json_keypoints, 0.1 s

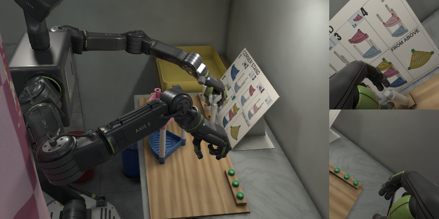R 524 -391 292, 1 0 -100, 100 0 1, 35, tips 15 22 124, 23 72 125, 6 72 125, -10 40 66, -21 39 60. L 668 81 133, 0 0 -100, -100 0 0, 28, tips 15 -26 124, 24 -69 125, 6 -70 125, -10 -41 65, -21 -40 59. Base. Camera 300 -1072 957, 11 80 -59, 99 -12 2
{"right": {"points": [522.6, -391.1, 412.4, 496.6, -390.9, 292.0, 551.5, -390.6, 292.7], "thumb": [15.0, 21.9, 124.2], "index": [23.3, 71.6, 124.9], "middle": [6.0, 72.0, 125.5], "ring": [-9.7, 40.3, 65.8], "little": [-21.5, 39.0, 59.7]}, "left": {"points": [668.0, 81.5, 253.1, 644.1, 81.1, 133.1, 692.3, 81.0, 133.2], "thumb": [15.3, -26.2, 123.8], "index": [23.6, -69.0, 125.3], "middle": [6.0, -69.9, 124.7], "ring": [-10.0, -40.5, 64.9], "little": [-20.9, -39.5, 58.8]}, "base": [0.0, 0.0, 0.000]}

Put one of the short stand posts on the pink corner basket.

{"right": {"points": [522.6, -391.1, 412.4, 496.7, -390.9, 292.0, 551.5, -390.6, 292.7], "thumb": [15.1, 21.8, 124.3], "index": [23.2, 71.6, 124.9], "middle": [6.0, 72.0, 125.4], "ring": [-9.7, 40.3, 65.9], "little": [-21.3, 39.1, 59.0]}, "left": {"points": [667.5, 81.1, 231.4, 643.7, 80.5, 111.3, 691.9, 80.4, 111.5], "thumb": [15.3, -25.2, 124.2], "index": [23.6, -68.7, 125.6], "middle": [6.0, -69.8, 125.6], "ring": [-10.0, -40.5, 65.8], "little": [-21.0, -39.5, 59.5]}, "base": [0.2, 0.2, 0.001]}
